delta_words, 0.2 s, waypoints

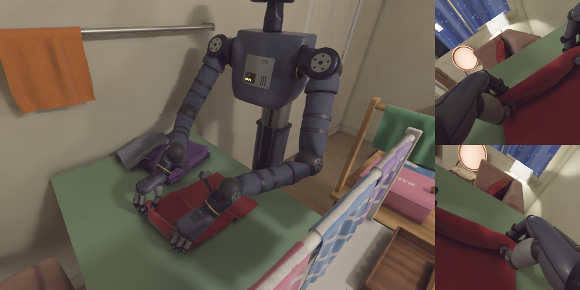R -221 612 551, -8 95 -30, -74 -26 -62, 6, tips 16 39 122, 20 61 124, 4 61 125, -12 57 122, -28 59 109. L -96 612 434, -31 95 -3, 74 26 62, 8, tips 16 -39 122, 21 -61 125, 4 -62 124, -12 -58 122, -28 -60 109. Base. Camera 1441, 1 53 85, 100 -3 0

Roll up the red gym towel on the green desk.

R left 1 up 1 near 1 tipnear 1 tipleft 1 close 6t500505498i500495498m500498499r500500500l500501500 L left 1 tipnear 1 tipleft 1 close 8t501495498i500507498m500502499r500500500l500501500 B500500500
